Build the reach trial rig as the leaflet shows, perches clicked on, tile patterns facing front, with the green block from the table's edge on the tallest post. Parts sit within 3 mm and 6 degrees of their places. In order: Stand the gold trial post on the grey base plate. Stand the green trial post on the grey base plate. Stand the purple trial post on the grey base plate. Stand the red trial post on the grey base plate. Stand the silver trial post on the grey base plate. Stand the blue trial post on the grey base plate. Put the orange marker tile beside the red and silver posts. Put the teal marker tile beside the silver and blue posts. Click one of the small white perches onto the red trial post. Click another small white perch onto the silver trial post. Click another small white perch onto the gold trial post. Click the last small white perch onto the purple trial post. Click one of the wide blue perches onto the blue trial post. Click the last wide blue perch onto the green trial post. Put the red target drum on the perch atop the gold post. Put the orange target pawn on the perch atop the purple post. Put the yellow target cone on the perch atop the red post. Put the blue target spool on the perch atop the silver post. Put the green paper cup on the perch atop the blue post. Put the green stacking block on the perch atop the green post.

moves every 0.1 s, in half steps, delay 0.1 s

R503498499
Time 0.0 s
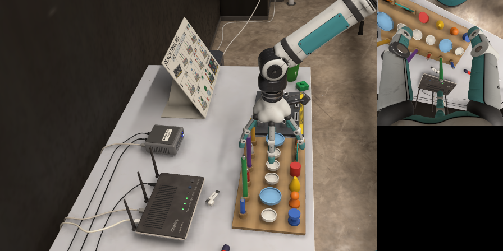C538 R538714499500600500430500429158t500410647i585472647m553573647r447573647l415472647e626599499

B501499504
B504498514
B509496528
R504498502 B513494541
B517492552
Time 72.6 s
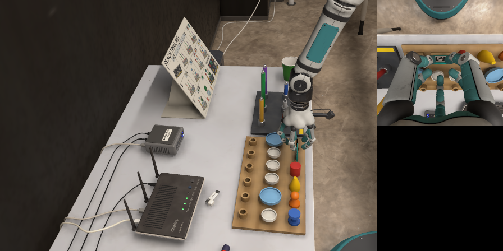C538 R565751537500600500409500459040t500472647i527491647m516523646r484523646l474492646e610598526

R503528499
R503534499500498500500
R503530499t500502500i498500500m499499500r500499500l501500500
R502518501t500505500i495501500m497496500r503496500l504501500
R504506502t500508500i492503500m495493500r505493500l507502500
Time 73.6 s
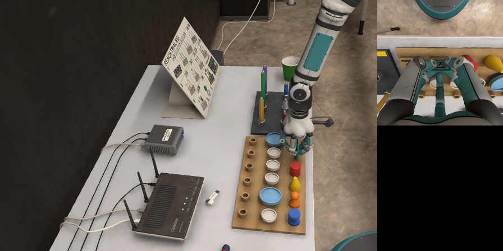C538 R566759537500600500409500458014t500484645i514495645m508513644r492512644l485496645e603602527

R502482501t500497501i504499502
R503466504t500504498i495502497m498496498r502496498l504501498
R509458516501500498500t500516491i478507487m488483487r512484487l520506487
R515456535503500499500t500524485i468511476m482475476r518475476l529509476
R521458561504500500500t500522485i470510476m484475476r517477477l529508477
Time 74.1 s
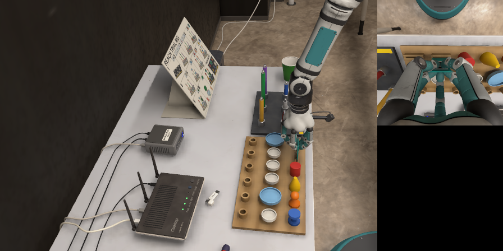C538 R567751541500600501409501458004t500489644i510496644m505510644r496506642l488498644e611597527

R525464584505500498500t500519487i474510479m485477479r514482482l527506479
R530476596505500498500t500517488i476509481m486478481r512484485l525506481
R533488599505500498500t500516489i477509482m487479482r511485486l524505482
R532494601507500499500i478509484r511486487l524505483
R532498601507500499500t500516490m488480483r510486487l523505483
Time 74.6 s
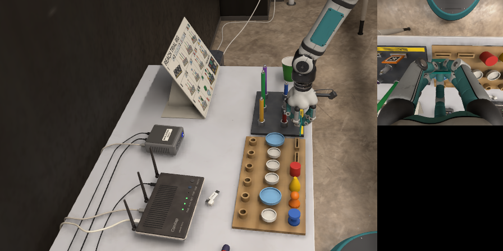C538 R574746563501600505409503458003t500489644i510496644m505510644r497504641l488498644e619595536

R533498599507500499500i479509484l523505484
R532496601505500498500t500515490m488480484r510487488
R530494600505500498500i480508484m488481484l522505484
R527496601508500498500t500514491i480508485m489482485r509488489l521505485
R520500602508500498500i481508486m489482486r509488490l520504486
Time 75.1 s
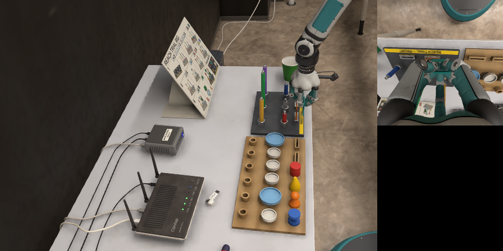C538 R583745593502599510409506459003t500489644i510496644m505510644r497504641l488498644e622598547

R510508601507500499500t500513491i482508487m490482486
R496522596507500499500t500513492r508489490l520504487
R488534582m490483487l519504487
R487536554504500500500
R490532527i483507488r508490491
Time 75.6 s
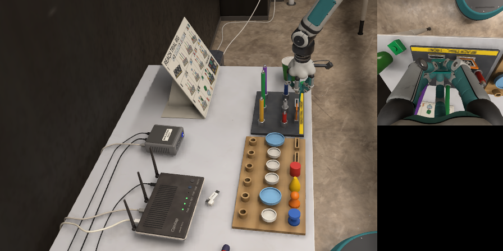C538 R582750616503599514409508459003t500489644i510496644m505510644r496505641l488498644e618607561

R495518509
Rt500512492m491484488l518504488
Ri484507488
hold
Ri484507489r507490492
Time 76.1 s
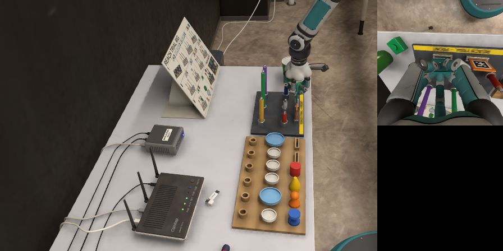C538 R581754618502599515409508459003t500489644i510496644m505510644r496505641l488498644e617609562

hold
hold
R502498496
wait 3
R501498498500500496500
R502496496501502494500
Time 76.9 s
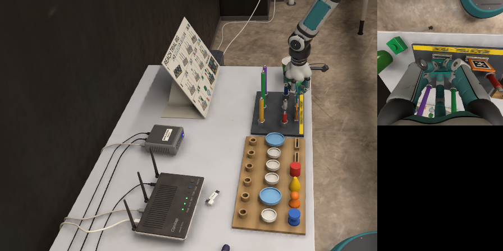C538 R581754618503599515409509459003t500489644i510496644m505510644r496505641l488498644e617609562

R499500497500502496500
R501506498
R502510496
R502508496
R499506493
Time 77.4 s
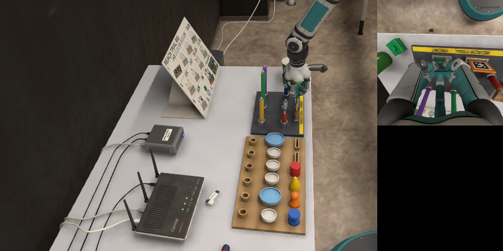C538 R581755617506599515409512460003t500489644i510496644m505510644r496505641l488498644e615611563

R500506491
R502508496493500501500
R503510506485500503500
R505512512479500505500
R505512512479500505500
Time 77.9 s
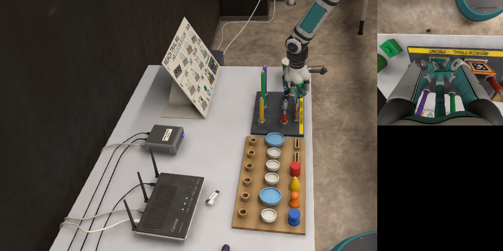C538 R581758617505600508409507459003t500489644i510496644m505510644r496505641l488498644e615614566

R503506506
hold
hold
R501500498t500506497i492504495m495492495r504495496l510502495
Rt500501500i499500500m500499500r500499500l501500500
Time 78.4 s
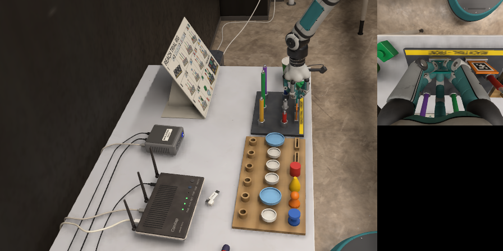C538 R581759618503600501409503459003t500489644i510496644m505510644r496505641l488498644e616615569

Rt500499500i501500500m500501500r500501500l499500500
Rm500500499
Rt500500499i501500499m500500499r500501499l500500499
Rt500499499m500500499r499501499
Rt500495500i505499500m503503500r497504501l497498500
Rt500488501i512497501m506506501r493510503l492496501
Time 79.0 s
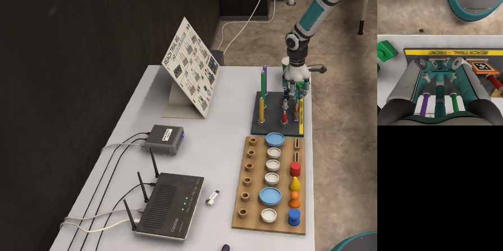C538 R581760618503600501409503459009t500486644i512495644m507513645r495507641l485498645e616616569

Rt500486501i516496501m508508501r490513504l490495501
Rt500491501i511497501m507507501r492511503l491496501
Ri505499501r494508502l495497501
Rm503502501l497498501
R501488498t500500501i500500501
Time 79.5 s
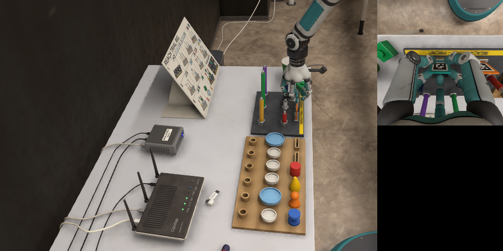C538 R581760618503600501409503459038t500472646i527491646m515522646r485521646l475492646e616616569

R501472498r499501501
R500462491
R496458478
R488458455499498502500t500496500i503499500m502503500r498503500l496499500
R477458429499494502500t500493500i506498500m504506500r496505500l493498500
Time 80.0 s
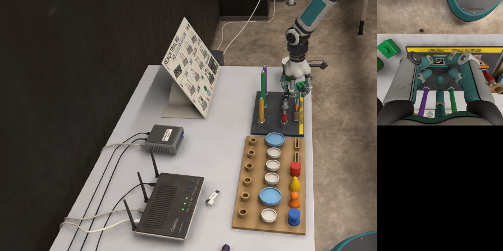C538 R580751615503600501409503459040t500472647i527491646m517522646r483523647l473492647e618609562

R470464411500494500500l494498500
R469474402500494500500
R468486399497494501500
R468496399497494501500r500501500
R468504399499496502500
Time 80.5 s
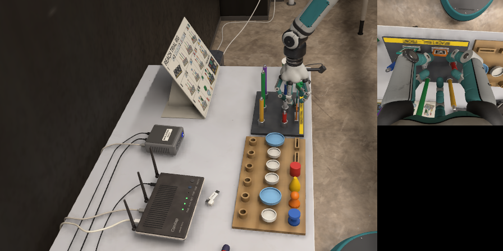C538 R571745590502600501412502453053t500465647i533489646m520528647r479528647l467490647e616601548

R468506399499496502500
R468508399499496502500
R467508401497496501500
R464508401497496501500
R464506401499496502500
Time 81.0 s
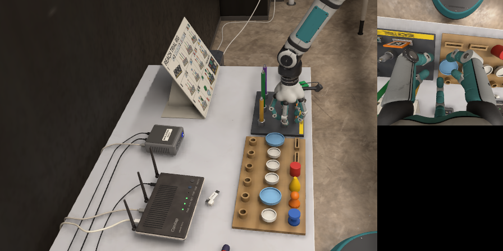C538 R562747562502600501413502450054t500465647i533489646m521528647r480528647l467490647e610600535

R464504401499494502500
R463502400
R463502400499496502500
R464502401499494502500
R464502401
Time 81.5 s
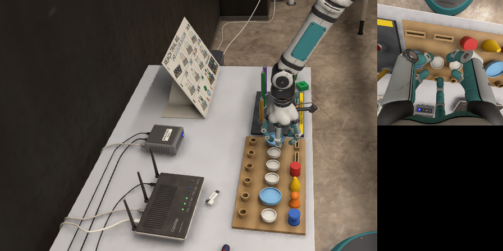C538 R551748535501600501416502446054t500465647i533489646m521528647r480528647l467490647e605601522

R467502401497496501500
R467504401497496501500
R469510402497496501500
R472514401499496502500
R473514402498496504500
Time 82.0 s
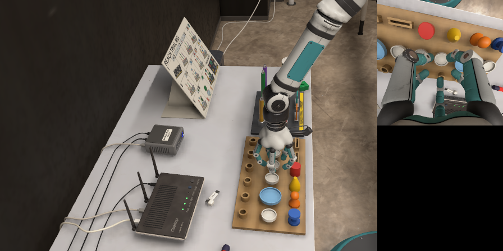C538 R541751504501600501418501443054t500465647i533489646m521528647r480528647l467490647e599605509

R476516401496496503500
R476520401497496501500
R478522406
R482522415
R487522436
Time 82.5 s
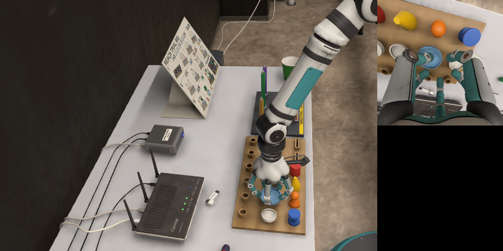C538 R534756480500600500419500441054t500465647i533489646m521528647r480528647l467490647e593613495

R493520462
R497512485
R502504496
hold
hold
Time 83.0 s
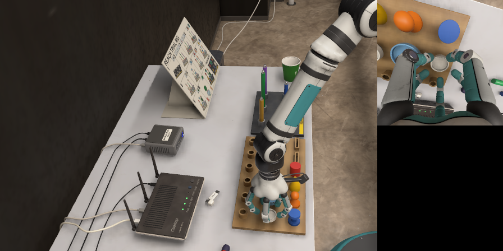C538 R532761472500600500419500441054t500465647i533489646m521528647r480528647l467490647e591616492

hold
R501498503
hold
R502498505
hold
hold
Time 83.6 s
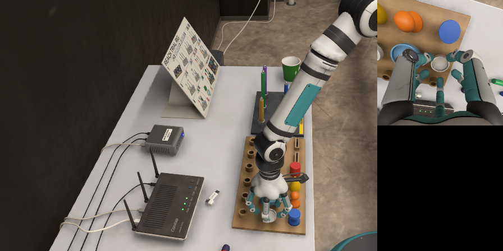C538 R532761472500600500420500441054t500465647i533489646m521528647r480528647l467490647e591616492

hold
R502506501
R504516500
R504522500
R502520501t500502500i499500500m499499500r501498500l502500500
R502512501t500505500i496501500m497496500r503496500l505501500
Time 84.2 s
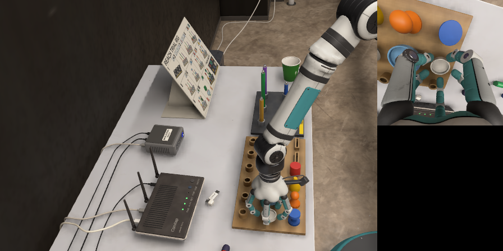C538 R532764472500600500419500441054t500465647i533489646m521528647r480528647l467490647e589619491

Rt500505500r503496500
Rt500505500i496502500m497496500r503496500l505502500
R504498502t500505500i496502500m497496500r503496500l505502500
Rt500501500i496502500r501499500
Rt500511495i486504494m491488493r509487493l515505493
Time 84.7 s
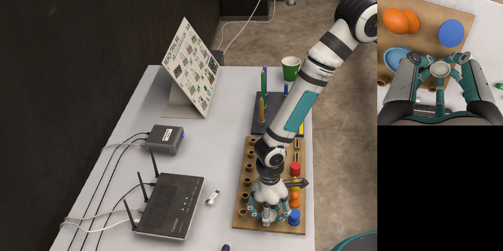C538 R532765472500600500420500441043t500471647i528491647m517524647r483524647l472491647e589619491

R502496501t500520489i474508485m484477484r517476483l526508484
R502484501t500516492i479507489m487481488r514480488l522507488
R504468505t500514493i481506490m488483490r512483490l519506490
R508456518t500518491i476507487m485480487r515480487l523508487
R512452536t500521489i473508484m483477484r517477484l527509484
R519450562t500522488i471509482m482475482r518475482l529509482
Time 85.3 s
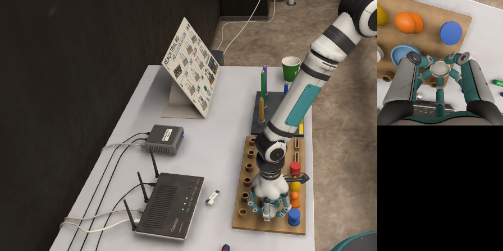C538 R533759475500600500420500441039t500473646i527491646m516523646r484522646l474492646e593613494

R524450581
R527458594
R528470599t500522488i471510482m483474481r519474481l529510481
R527482601i470510481m482473480r520474480l530510480
R527488601
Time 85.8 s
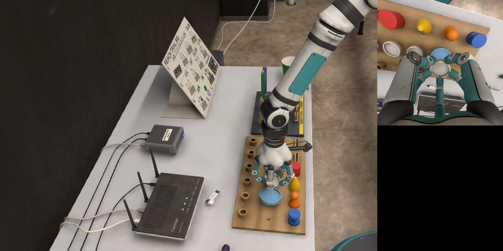C538 R540748501499600499420499441039t500473646i526491646m516523646r484522646l474491646e601603508

R529492602t500523487m482472480
R531492603i470511480
R528488604r520473480
R526482603i469511480m481472479l531510480
R529480602t500524487r520473479
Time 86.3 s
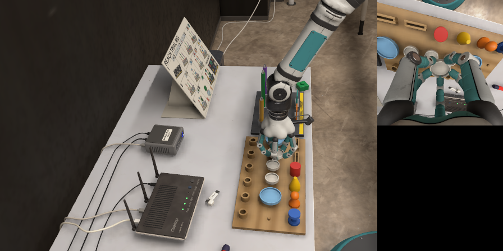C538 R547746526500600499420499441039t500473646i526491646m516523646r484522646l475492646e606599521

R529480602
R530482600
R529486602
R529492602
R529498602
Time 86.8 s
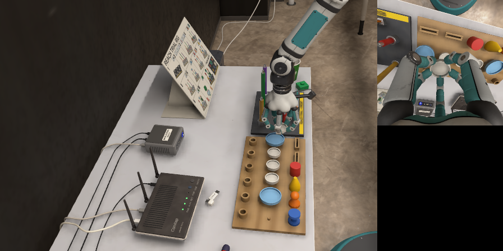C538 R555741554500600499420499441039t500473646i526491646m516523646r484522646l475492646e612598533

R529504602t500523487i469512480m482471479
R529506602
R528508592
R524510579
R515512551
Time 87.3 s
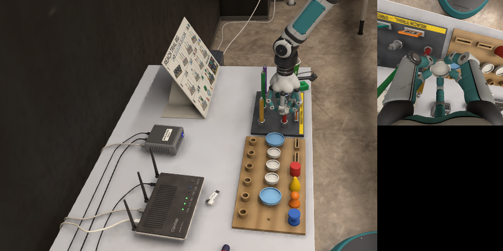C538 R562743580500600499420499441039t500473646i526491646m516523646r484522646l475492646e614601545

R509514525
R504508509
hold
Rt500524487i469513479
R503498499
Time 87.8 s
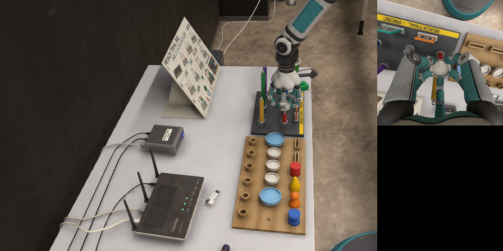C538 R564746586500600500420500441039t500473646i526491646m516523646r484522646l475492646e613603548

hold
hold
Ri468510479
R502500496
hold
R501498498
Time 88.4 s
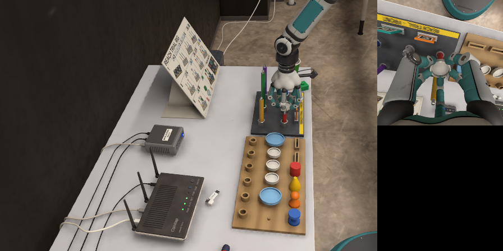C538 R564746586500600500420500441039t500473646i527493646m516523646r484522646l475492646e613603548

hold
Rt500523487i468509479r520473480
R502504501
R502514501
R502520501
R503522499
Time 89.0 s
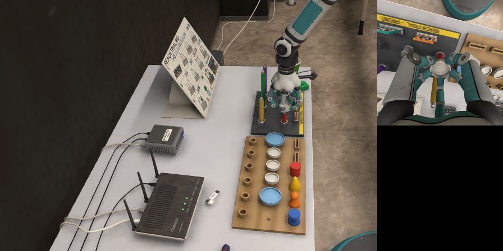C538 R563749586500600500420500441039t500473646i527492646m517522646r484522646l475492646e612604549

R503524499
R502522501
R503524499t500524486i467509478m481471478r520473479
Rt500525486i467510479m479472478r521471478l533510478
Rt500526485i466510477m478471477r521470476l535511476
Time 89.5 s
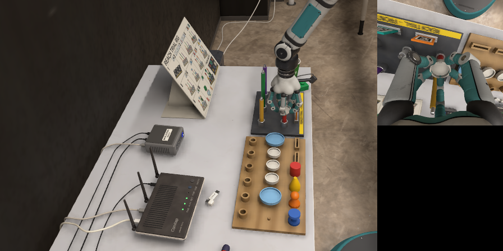C538 R563751586499600500420500441038t500473645i527492645m516522645r484522645l475492645e610606550

Rt500527484i465511476m478470476r522469475l535511475
hold
R503516499
R503504499
R503494499
R503486499
R503482499
hold
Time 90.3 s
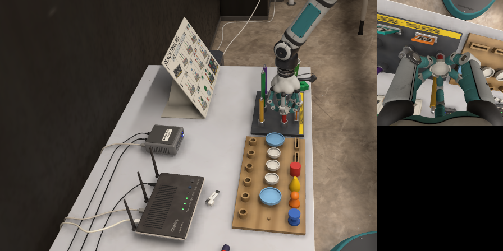C538 R563749586500600500420500441038t500473645i527493645m516523645r484522645l475491645e612604549

hold
hold
R502506501
R503512499t500521489i472507484m483475483r518476483l528510483
R503510499t500507497i490503496m494491496r507491496l510504496
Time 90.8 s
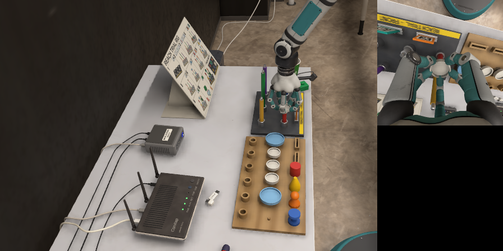C538 R563750586500600500420500441039t500473645i527493645m516523645r484522645l475491645e611605549

R503504499t500499500i499500500m499500500r500499500l500500501
Ri500501500m500500499r499500500l500499500
Ri500500499m500500499r500500499l500500499
Rt500500499i500500499m500500499r500500499l500500499
Rt500498499i502500499m501502500r499501499l498499499
Rt500496500i504499500m502503500r498503500l497499500
Rt500496500m502503500r498503500l497499500
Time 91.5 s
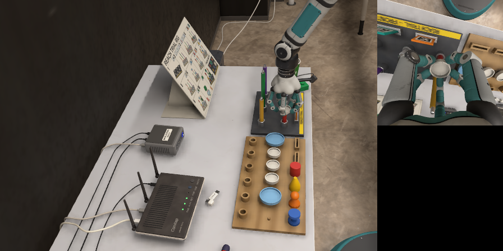C538 R564751586500600500420500441045t500470645i530492645m518526646r482524646l471490646e611605550

Rl497499500
R500496500t500498501i501499501m501501501r499502501
R501482498i501499501m501501501l498500501
R499466490i500499501m501500501r500500501l499500501
R492460464500498500500t500501500i498500500m499498499r502498499l502501500
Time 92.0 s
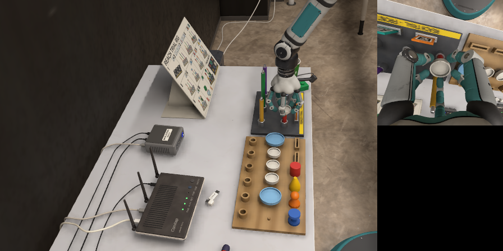C538 R563748586500600500419500441053t500465646i533490646m520528646r480528647l468489646e612603548

R482464436500494500500t500506498i491502497m495492497r506492497l509503497
R476480414500494500500t500501499i498500499m499498499r502498499l502501499
R473498402500494500500t500499501i502499501m501501501r499502501l498499501
R471508398500494500500
R471512398499494502500r498503501
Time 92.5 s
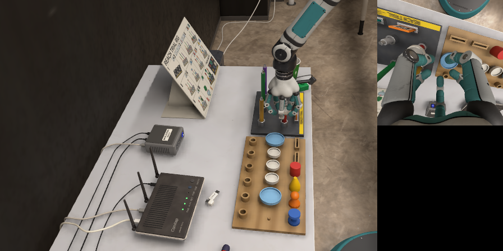C538 R556744562500600501423501437049t500466646i531490646m519526646r481526646l469490646e611599536

R471514398497494501500
R473516399
R472522401499498502500
R471526402499496502500
R472530403
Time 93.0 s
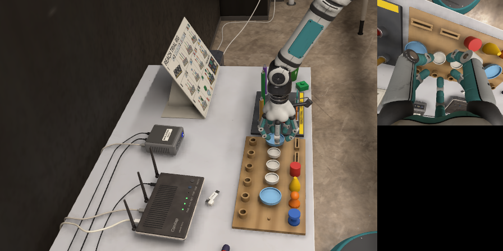C538 R548749534500600501425500433051t500466647i532490647m519527646r480527647l468489647e603602524

R473534406
R474534413
R479534425
R486528449
R494522474
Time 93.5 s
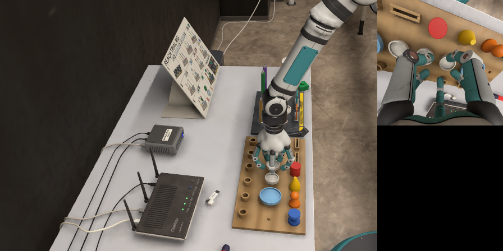C538 R541758513500600500426500433051t500466647i532490647m519527646r480527647l468489647e594609513

R498510492499498502500
R503504499
hold
R504498502
hold
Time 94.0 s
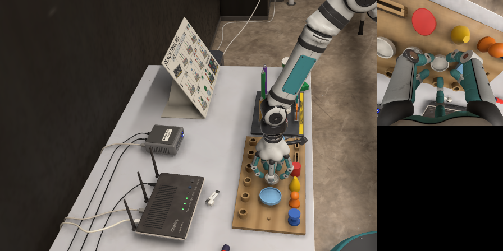C538 R540760511499600500426500433051t500466647i532490647m519527646r480527647l468489647e593610512

hold
R503498504
hold
hold
R504498502
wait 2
R502508501
R502518501498500499500
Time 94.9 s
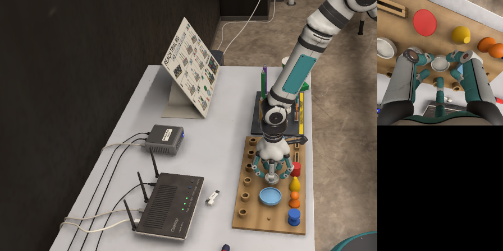C538 R541761512499600500426500433051t500466647i532490647m519527646r480527647l468489647e593610513

R502522501
R502520501t500502500i498500500m499499500r501499500l502501500
R502510501500500500500t500506500i495501500m498496500r503496500l505502500
R502502501
Rt500506500i495502500m497496500r503496500l505502500
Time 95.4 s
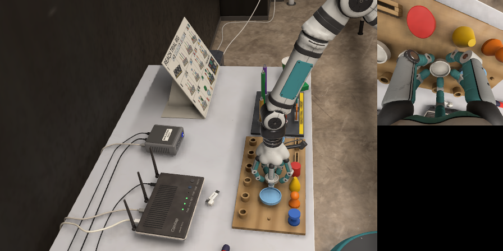C538 R540765511500600499426500433045t500470647i529490647m518525646r482525647l471490647e590613513

R504500502t500505498i494502498m496495498r504494498l507502498
Rt500516492i480507489m487483489r513482489l521507489
Rt500524486i469510480m480473480r520473480l532510479
Rt500521488i472509482m481475482r518475481l529510481
Ri472509483
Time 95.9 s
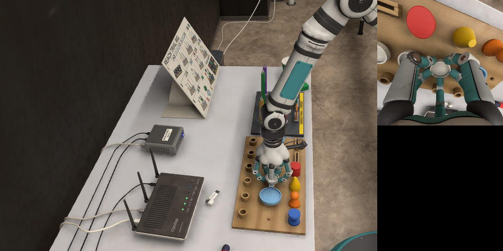C538 R541766511500600500426500433039t500474646i526492645m517523646r483523646l474492646e590614513

R502488501t500522487i470510481m479473479r520473479l531510480
R502472501t500523487i469510480m478472478r521472478l532510479
R505458512t500524486i468511479m478471477r522471477l533511478
R511450531
R518448555
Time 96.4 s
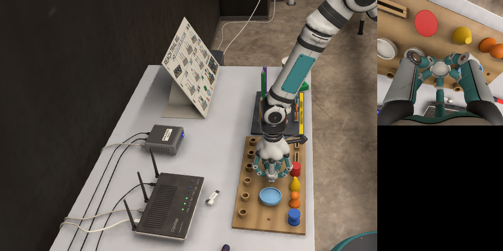C538 R542756516500600499426500433039t500474645i526492645m517523646r483523646l474492645e595608514

R523450576m477472477
R528458588
R529466593
R529474593
R528478595
